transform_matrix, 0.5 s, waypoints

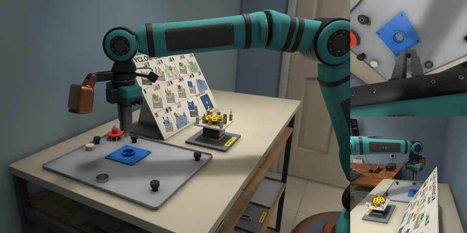R 605 589 106, 0 0 -100, -99 17 0, 11. Base. Camera -6 1088 399, 62 -72 -32, -76 -65 0
matrix: -0.168 -0.986 0.001 0.605 -0.986 0.168 0.004 0.589 -0.004 0.000 -1.000 0.106; gripper: 0.011
base: 0.000 0.000 0.000

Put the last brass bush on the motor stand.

matrix: -0.169 -0.986 0.001 0.556 -0.986 0.169 0.001 0.378 -0.001 -0.001 -1.000 0.156; gripper: 0.000
